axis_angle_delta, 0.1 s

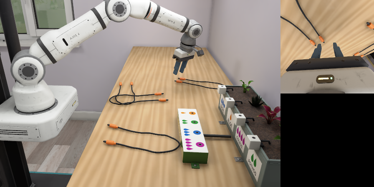R 650 342 73, -21 16 -96, -69 -73 3, 40. Base. Camera 544 -823 464, -7 91 -41, 100 8 0

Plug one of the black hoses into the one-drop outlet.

position: 0.7 1.5 -1.9; rotation: 0.14 -0.04 0.99 9.1
base: 0.0 0.0 0.0
